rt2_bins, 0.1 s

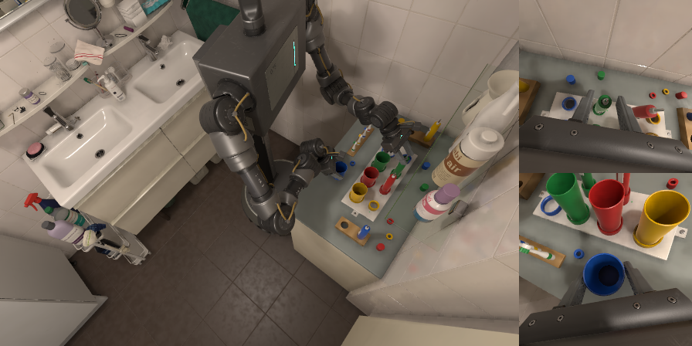R 380 -30 57, 53 22 -82, 39 -92 0, 64. L 596 64 159, 65 -15 -74, -23 -97 0, 40. Base. Camera 470 -590 1093, -34 34 -88, 87 47 -16

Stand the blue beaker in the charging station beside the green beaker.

0 128 128 128 128 128 128 132 128 128 128 128 128 128 162 128 128 128
